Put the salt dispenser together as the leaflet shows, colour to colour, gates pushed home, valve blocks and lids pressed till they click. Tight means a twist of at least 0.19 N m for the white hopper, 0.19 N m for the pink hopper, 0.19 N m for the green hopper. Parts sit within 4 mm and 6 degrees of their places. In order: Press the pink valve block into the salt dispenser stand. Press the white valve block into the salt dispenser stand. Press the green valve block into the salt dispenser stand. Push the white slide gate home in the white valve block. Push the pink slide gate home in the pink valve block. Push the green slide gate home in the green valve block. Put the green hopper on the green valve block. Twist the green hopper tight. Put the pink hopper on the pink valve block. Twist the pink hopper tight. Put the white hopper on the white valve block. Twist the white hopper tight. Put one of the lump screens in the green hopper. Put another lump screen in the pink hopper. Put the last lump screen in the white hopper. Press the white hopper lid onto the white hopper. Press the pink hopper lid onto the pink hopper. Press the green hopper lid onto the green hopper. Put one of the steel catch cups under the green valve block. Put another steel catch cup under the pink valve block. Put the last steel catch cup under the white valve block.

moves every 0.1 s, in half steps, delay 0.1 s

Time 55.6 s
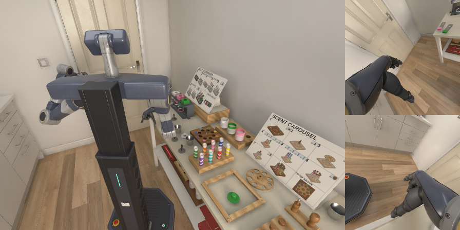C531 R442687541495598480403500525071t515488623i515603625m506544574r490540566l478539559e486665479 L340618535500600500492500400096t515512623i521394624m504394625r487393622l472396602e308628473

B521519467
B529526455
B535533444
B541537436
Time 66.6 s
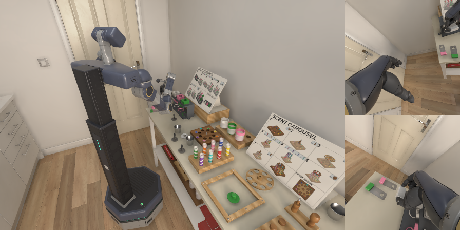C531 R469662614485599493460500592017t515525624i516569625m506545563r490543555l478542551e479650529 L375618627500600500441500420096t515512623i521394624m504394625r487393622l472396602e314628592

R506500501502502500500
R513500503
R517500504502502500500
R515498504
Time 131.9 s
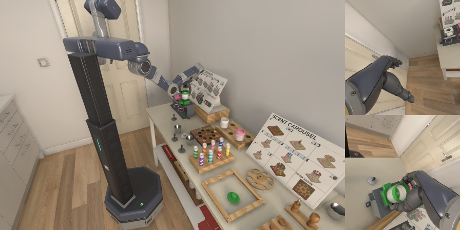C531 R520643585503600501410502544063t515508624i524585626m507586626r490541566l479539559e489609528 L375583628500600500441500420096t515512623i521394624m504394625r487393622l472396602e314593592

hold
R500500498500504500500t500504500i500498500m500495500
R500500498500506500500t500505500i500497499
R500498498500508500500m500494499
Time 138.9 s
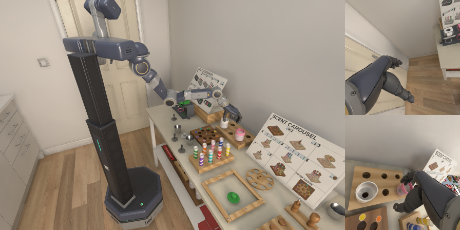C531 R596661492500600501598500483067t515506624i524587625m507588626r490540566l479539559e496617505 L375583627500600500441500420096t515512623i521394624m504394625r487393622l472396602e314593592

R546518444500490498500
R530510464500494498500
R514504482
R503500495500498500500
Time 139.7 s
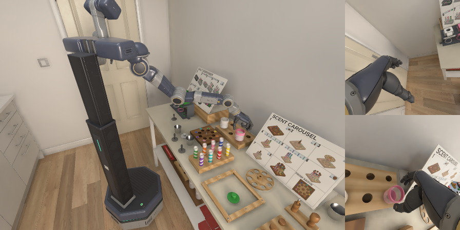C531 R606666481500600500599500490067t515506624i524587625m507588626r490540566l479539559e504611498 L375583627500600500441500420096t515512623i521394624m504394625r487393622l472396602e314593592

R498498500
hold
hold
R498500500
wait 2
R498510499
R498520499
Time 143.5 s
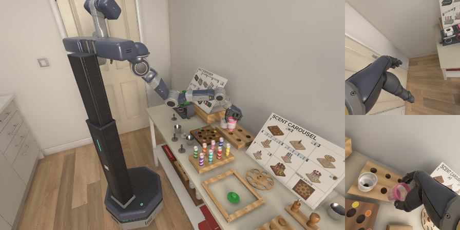C531 R589655496501600500597499523050t515514624i524578625m507580625r490541557l478541552e490621504 L375583627500600500441500420096t515512623i521394624m504394625r487393622l472396602e314593592

R442462551500462502500t500523496r500502499
R440464551500464502500
R440466550500464502500
R440468550502462501500
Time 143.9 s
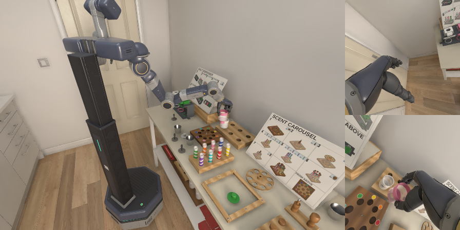C531 R576647507501600499587499549050t514514624i524578625m507580625r490543556l478542551e484624505 L375583627500600500441500420096t515512623i521394624m504394625r487393622l472396602e314593592

R442470549502462501500
R442472549500464502500
R442472549500464502500
R442472551500464502500
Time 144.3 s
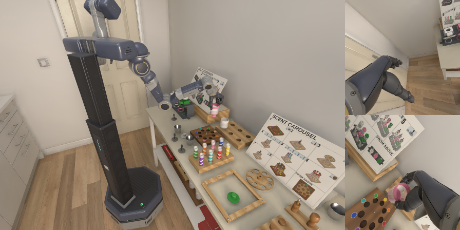C531 R563640518501600500570499572050t514514624i524578625m507580625r490543556l478542551e481626505 L375583627500600500441500420096t515512623i521394624m504394625r487393622l472396602e314593592

R442472549500462502500e493500514
R442472549500462502500
R444472551500464502500
R447472552500464502500t503523496
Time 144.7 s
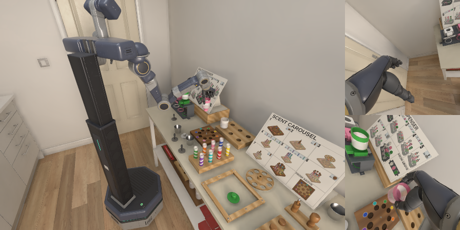C531 R550634530501600500547500588050t514514624i524578625m507580625r490543556l478542551e479626507 L375583627500600500441500420096t515512623i521394624m504394625r487393622l472396602e314593592

R454472554500464502500
R458472557500464502500
R463472560500464502500
R465472560500464502500
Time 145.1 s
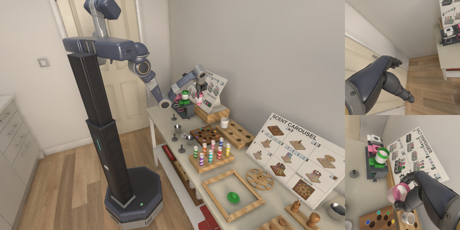C531 R540628542500600500520500598050t515514624i524578625m507580625r490543556l478542551e481624511 L375583627500600500441500420096t515512623i521394624m504394625r487393622l472396602e314593592

R468470561500464500500
R470470563502464500500
R472472562502464501500
R472472562500464500500e528476514
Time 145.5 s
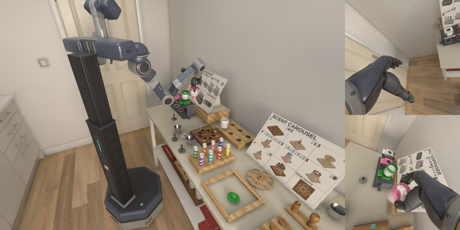C531 R533622557500600500492500600050t515514624i524578625m507580625r490543556l478542551e485619517 L375583627500600500441500420096t515512623i521394624m504394625r487393622l472396602e314593592

R470472563500464500500e534476504
R472472562500464502500e533472510
R472470562502464501500e529468520
R472470562502464500500e525464527
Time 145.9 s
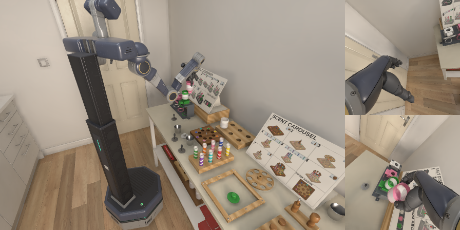C531 R527615571500600499464501593050t515514624i524578625m507580625r490543556l478542551e492613520 L375583627500600500441500420096t515512623i521394624m504394625r487393622l472396602e314593592

R470472563502464500500e522460532
R470472563502464500500e524456531
R470478563500464500500e523454527
R471488560500464500500t500523496i499489499e516454533
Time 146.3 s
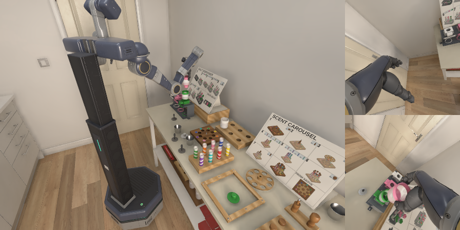C531 R520609586501600500440501580050t515514624i524578625m507580625r490543556l478542551e497603527 L375583628500600500441500420096t515512623i521394624m504394625r487393622l472396602e314593592

R471508560502466501500
R473532560502466501500
R478562546502472500500
R483586533502480500500
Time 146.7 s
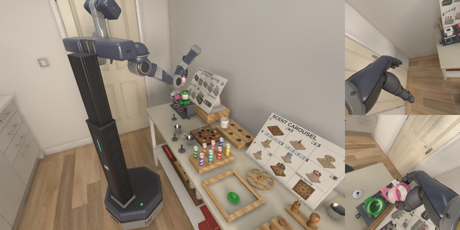C531 R514614600500600500421500561050t514514624i524578626m507580625r490543556l478542551e496597533 L375583628500600500441500420096t515512623i521394624m504394625r487393622l472396602e314593592

R487598524500486500500
R490592519500488500500
R493570512502490500500
R496544507502494500500
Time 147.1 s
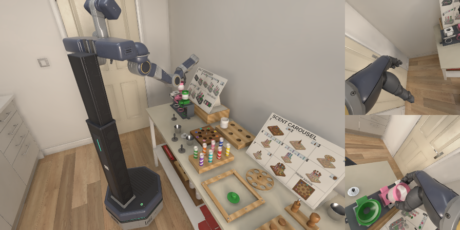C531 R511635606500600499414500552050t514514624i524578626m507580625r490543556l478542551e494598535 L375583628500600500441500420096t515512623i521394624m504394625r487393622l472396602e314593592

R499522502
Rt503523496
hold
R499498496502500500500
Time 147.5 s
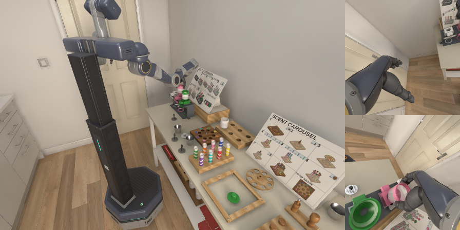C531 R511639607500600499413500550050t515514624i524578626m507580625r490543556l478542551e494598535 L375583628500600500441500420096t515512623i521394624m504394625r487393622l472396602e314593592

hold
hold
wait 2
R501496496
hold
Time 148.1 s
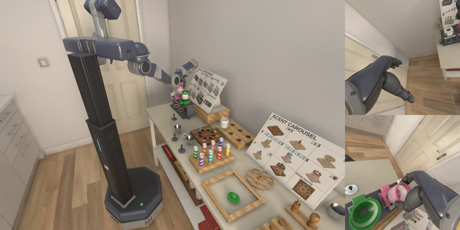C531 R510639607500600500413500550050t515514624i524578626m507580625r490543556l478542551e494599535 L375583628500600500441500420096t515512623i521394624m504394625r487393622l472396602e314593592

hold
hold
R499502494498500499500
R499504494
R497506497498498500500
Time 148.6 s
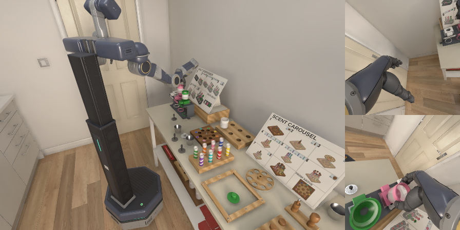C531 R511639607501600499413501550050t515514624i524578626m507580625r490543556l478542551e493599535 L375583628500600500441500420096t515512623i521394624m504394625r487393622l472396602e314593592

R499506496
R499506496
R499508496
R499508496
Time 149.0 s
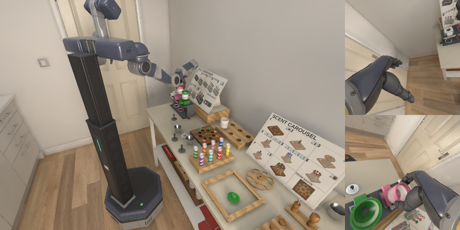C531 R510641606500600498413501549050t515514624i524578626m507580625r490543556l478542551e493599535 L375583628500600500441500420096t515512623i521394624m504394625r487393622l472396602e314593592

R499504496
R501502498t500523496i498488498m499489498
hold
hold
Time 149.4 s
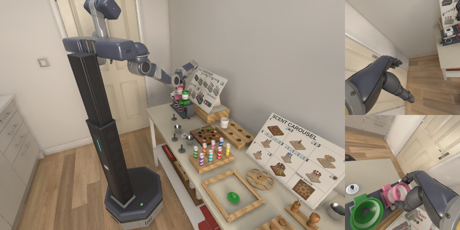C531 R510642606500600498413501549050t516514624i524578626m506580625r490543556l478542551e493598535 L375583627500600500441500420096t515512623i521394624m504394625r487393622l472396602e314593592

R501502498500528498500
R501502498500558498500
R501502498501582498500
R501504498501600498500
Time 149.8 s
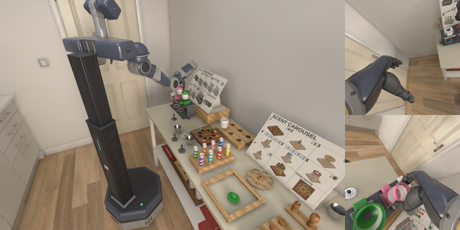C531 R510642606501600498431502572050t515514624i524578625m506580626r490543556l478542551e488610528 L375583627500600500441500420096t515512623i521394624m504394625r487393622l472396602e314593592

R501504498501608498500
R501504498501608498500
R501504498500608498500
R501504498500608498500
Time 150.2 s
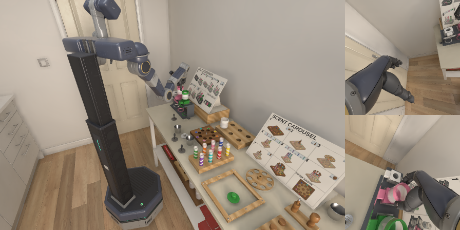C531 R510642606501600498504502600050t515514624i524578625m506580626r490543556l478542551e476622520 L375583627500600500441500420096t515512623i521394624m504394625r487393622l472396602e314593592

R501504496501608498500
R501504496501610498500
R501504496500610498500
R501502496499608496500
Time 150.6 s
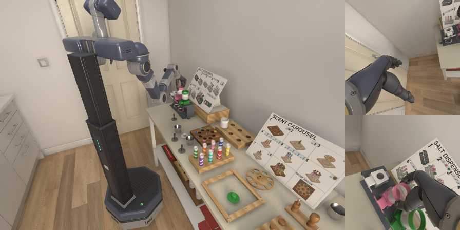C531 R510642607500600499576501565050t514514624i524578625m506580626r490543556l478542551e468623523 L375583628500600500441500420096t515512623i521394624m504394625r487393622l472396602e314593592

R501502496499608496500
R501504494500608498500
R501502494500606498500
R501502494499602496500
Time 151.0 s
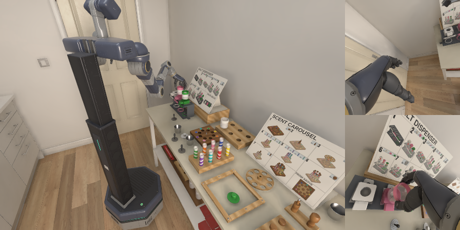C531 R510642607500600499599500490050t514514624i524578625m506580626r490543556l478542551e465612539 L375583628500600500441500420096t515512623i521394624m504394625r487393622l472396602e314593592

R501502494499590496500
R501502494500570498500
R499502494500540500500
R499502494500514500500
